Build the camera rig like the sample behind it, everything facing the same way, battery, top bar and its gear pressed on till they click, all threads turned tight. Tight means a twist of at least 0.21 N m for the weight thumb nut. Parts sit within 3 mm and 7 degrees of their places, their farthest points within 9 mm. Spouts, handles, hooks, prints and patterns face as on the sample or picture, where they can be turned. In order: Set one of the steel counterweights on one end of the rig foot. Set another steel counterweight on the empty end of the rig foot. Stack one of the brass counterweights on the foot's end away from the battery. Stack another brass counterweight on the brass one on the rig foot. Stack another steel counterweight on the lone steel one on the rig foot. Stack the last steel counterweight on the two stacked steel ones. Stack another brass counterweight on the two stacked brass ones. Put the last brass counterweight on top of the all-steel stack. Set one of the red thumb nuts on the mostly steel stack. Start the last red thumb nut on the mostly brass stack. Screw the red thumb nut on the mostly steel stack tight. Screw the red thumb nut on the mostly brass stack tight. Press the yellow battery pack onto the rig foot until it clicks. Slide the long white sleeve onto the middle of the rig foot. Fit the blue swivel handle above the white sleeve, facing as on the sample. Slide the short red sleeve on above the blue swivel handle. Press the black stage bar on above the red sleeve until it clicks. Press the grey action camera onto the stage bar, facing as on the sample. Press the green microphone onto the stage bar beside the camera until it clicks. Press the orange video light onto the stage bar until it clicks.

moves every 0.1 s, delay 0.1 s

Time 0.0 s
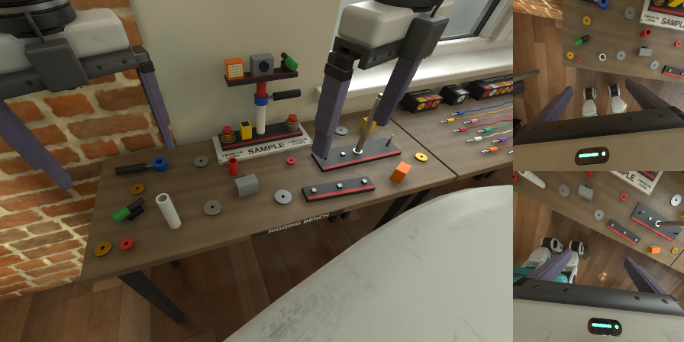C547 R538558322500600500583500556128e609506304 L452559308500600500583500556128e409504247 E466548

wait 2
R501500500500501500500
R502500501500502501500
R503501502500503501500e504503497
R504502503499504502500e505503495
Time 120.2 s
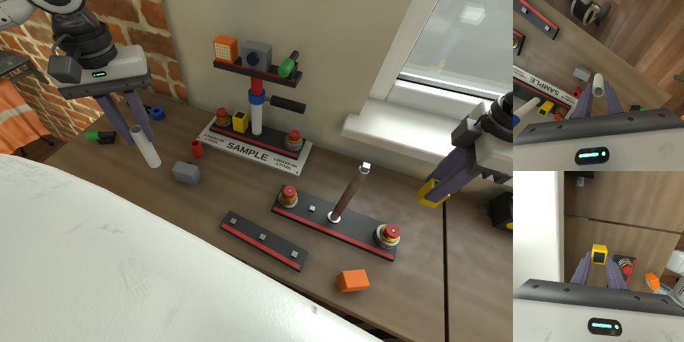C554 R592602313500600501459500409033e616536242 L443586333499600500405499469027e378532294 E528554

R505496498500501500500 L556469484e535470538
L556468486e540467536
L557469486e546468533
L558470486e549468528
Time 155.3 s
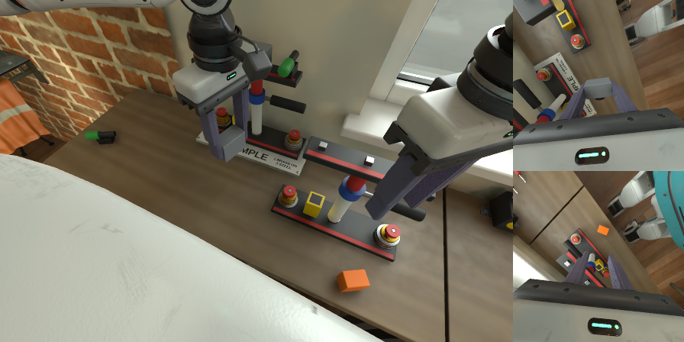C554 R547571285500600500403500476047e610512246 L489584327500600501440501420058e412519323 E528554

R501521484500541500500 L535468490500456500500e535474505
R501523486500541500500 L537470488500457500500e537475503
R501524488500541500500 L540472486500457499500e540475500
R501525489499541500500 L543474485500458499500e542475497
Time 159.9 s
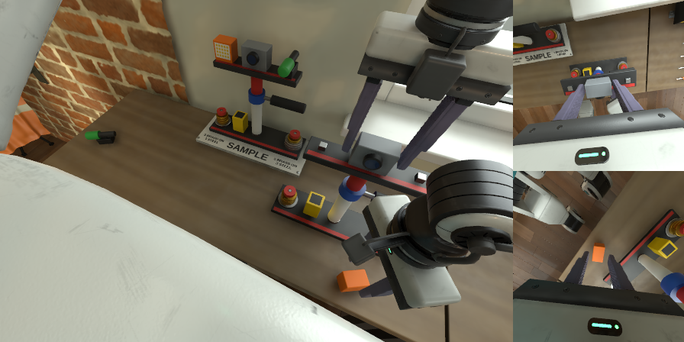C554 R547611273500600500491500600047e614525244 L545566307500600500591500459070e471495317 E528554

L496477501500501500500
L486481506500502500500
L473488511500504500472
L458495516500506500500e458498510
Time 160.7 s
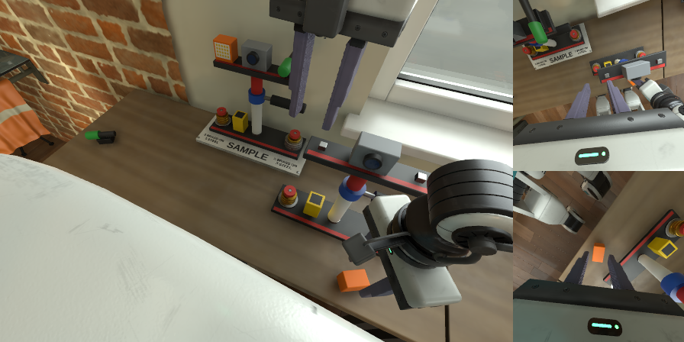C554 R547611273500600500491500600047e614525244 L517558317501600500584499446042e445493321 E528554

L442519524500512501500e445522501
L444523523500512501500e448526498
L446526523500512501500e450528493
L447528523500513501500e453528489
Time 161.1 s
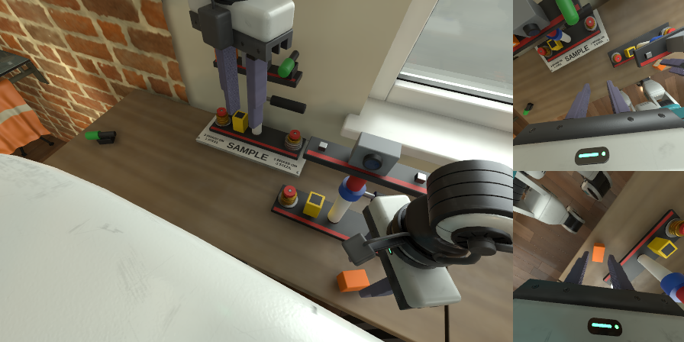C554 R547611273500600500491500600047e614525244 L492567327501600500573500431042e420503322 E528554

L447528523500513501500
L446528523500512501500
L446528523500512501500
L446526523501513501500
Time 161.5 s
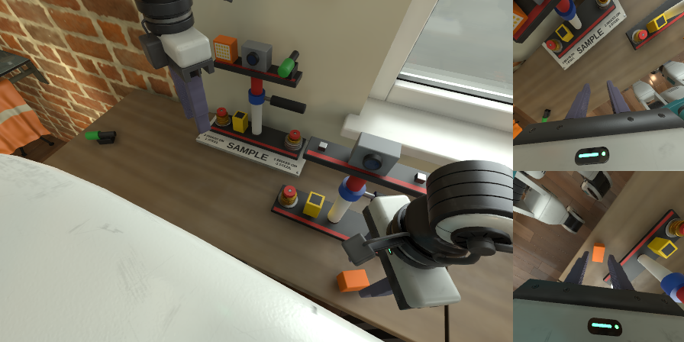C554 R547611273500600500491500600047e614525244 L468580337501600499558499419042e399516315 E528554

L445524523501512501500
L444523523501512501500
L444522524500512501500
L444521524500511501500
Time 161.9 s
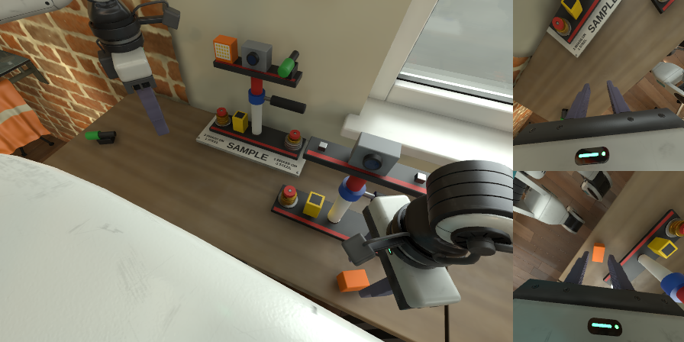C554 R547611273500600500491500600047e614525244 L444590347500600500542500409042e385527303 E528554

L444521524501510500500
L444521523501510500500
L444520523501510501500
L444519524501509501500
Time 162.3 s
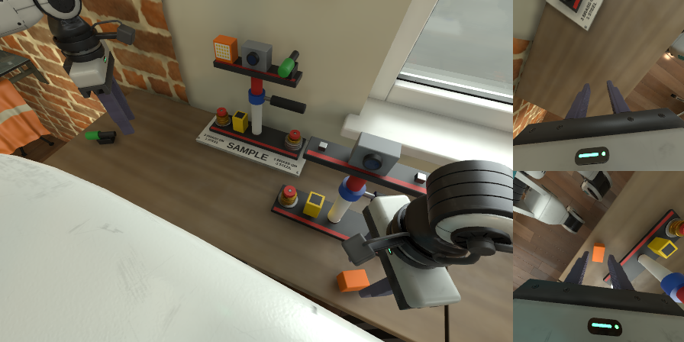C554 R548611273500600500491500600047e614525244 L419600357501600499528499404042e379532295 E528554

L446519523501508500500
L452518521501507501500
L460516518501506501500
L471513514501504501500
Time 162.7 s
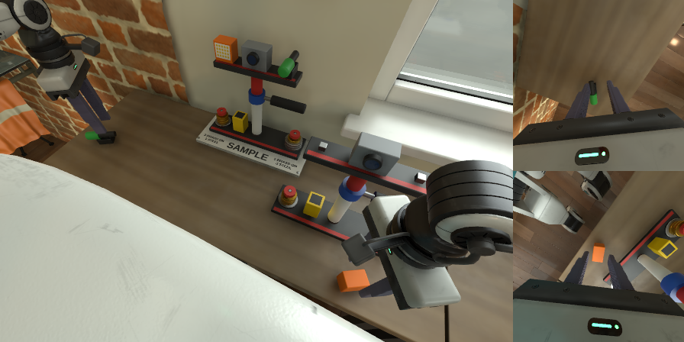C554 R548611273500600500491500600047e614525244 L396608366500600500516499401042e378533293 E528554

L481511509501503501500
L491507506
hold
hold
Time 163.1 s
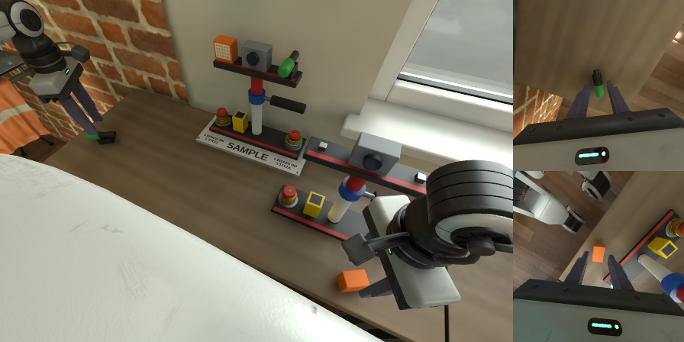C554 R547611273500600500491500600047e614525244 L389612369500600500513500401042e379533295 E528554

hold
R500506500 L501507500
R500513500 L501515500500500499500
R500517500 L500520500
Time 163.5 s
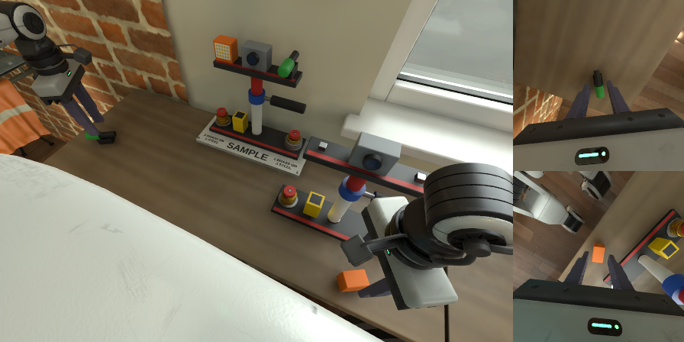C554 R547613273500600500491500600047e614526245 L389614369500600500513500401042e379533296 E528554

R500518500 L500522500
R500518500501500500500 L500521500
R500516500 L500518500
R500511500 L500512500
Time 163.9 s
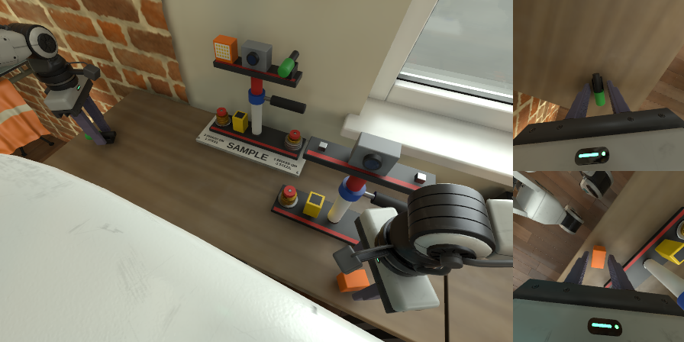C554 R547621273500600500491500600047e614531246 L389624369500600500513500401042e381534298 E528554

R500506500500500500460 L501506500500500500460
R500502500500500500460
R500500500500500500460
hold
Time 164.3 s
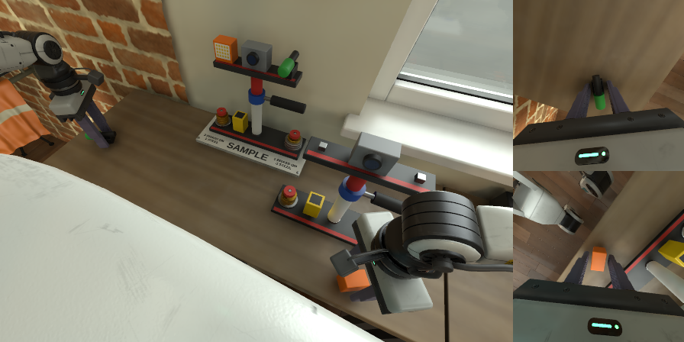C554 R548623273500600500491500600047e613533246 L389626369500600500513500401029e381534299 E528554

R500500500500500500460
R500500500500500500490
R499498500500499500490
R498491501500496500490 L505496499500499500500
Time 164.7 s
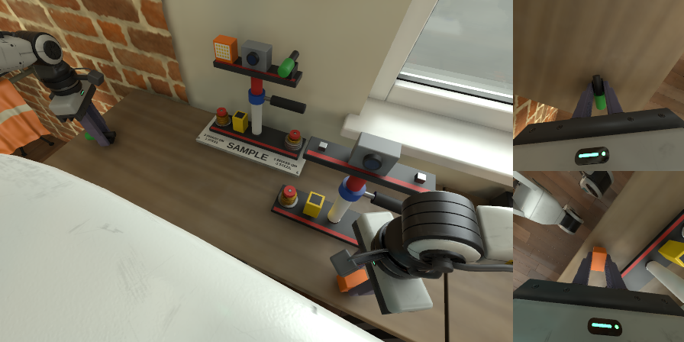C554 R547623273500600500491500600029e613533246 L389626369500600500513500401025e381534299 E528554

R496481502500491500500 L512491496500497500500
R491469505500482500500 L525486491500495500500
R485461509500473500500e490474510 L538483487500492500500
R481457512500465500500e487473512 L548482484500489500500
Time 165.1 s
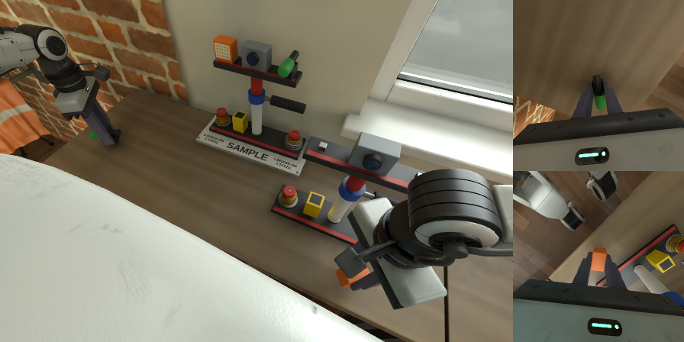C554 R544613275500600501470499595029e612528247 L397622367500600501519501402025e380534296 E528554

R479456514500460500500e484476513 L554480482499487500500
R479458515500458500500e483480513 L557479481499485499500
R480460516500457501500 L558480481499484499500
R482462518500456501500 L558480480499483499500
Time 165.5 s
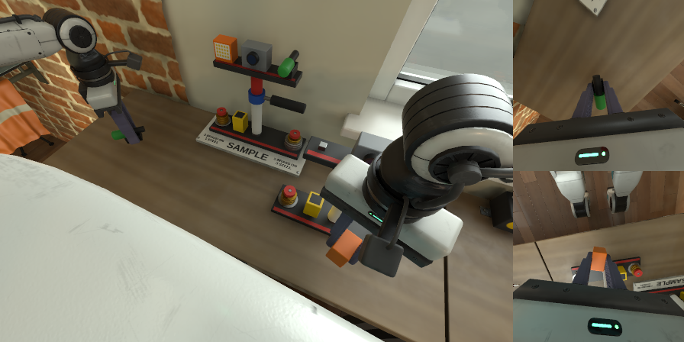C554 R535594281500600500421500561029e605517253 L421613359500600501538501408025e380533296 E528554

R484463519500456500500 L558480480499482499500
R486464521500456500500 L557480480499481499500e517492521
R488465522500456500500 L557480479499480500500e522488524
R491466525501455501500 L557479480500480500500
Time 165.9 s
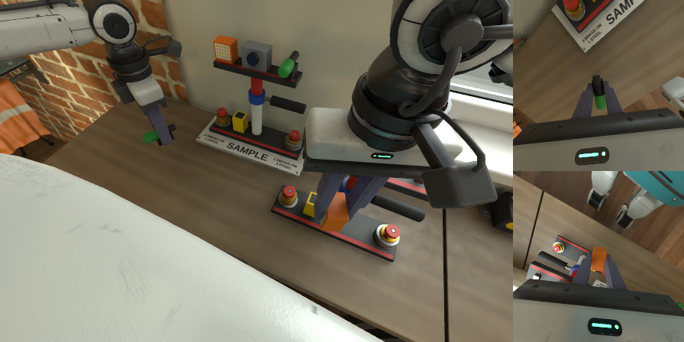C554 R528578290500600500400500499029e598513258 L446604350500600500562500422025e385531304 E528554

R493467528501455501500 L556479480500481500500
R496469532501456500500 L556478480499481499500
R499475535501458500500 L554479481499482499500
R503486534501463500500 L548482484500485499500e535485521
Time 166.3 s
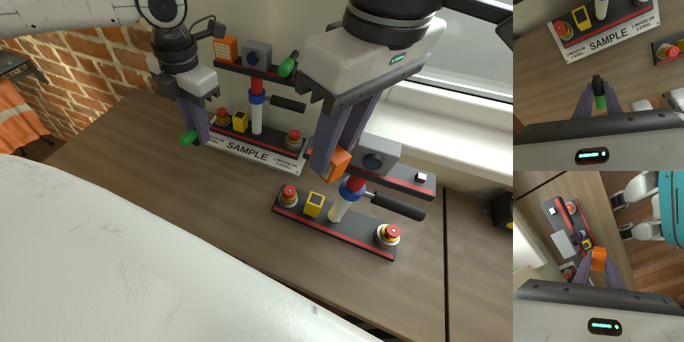C554 R526563303500600499422499437029e589510263 L471594341499600500582501443025e398525316 E528554

R506498531501469500500 L541486487500488499500e531486516
R505507522501477500500 L530490491499491499500e524490511
R504510512501485500500 L520493495499494499500
R502507505501492500500 L510496498
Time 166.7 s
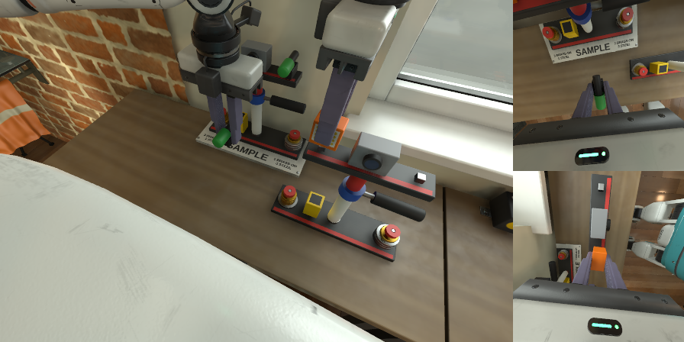C554 R528563314500600499454499411029e583512266 L487589336499600500590501457025e412520323 E528554

hold
hold
hold
R500501500
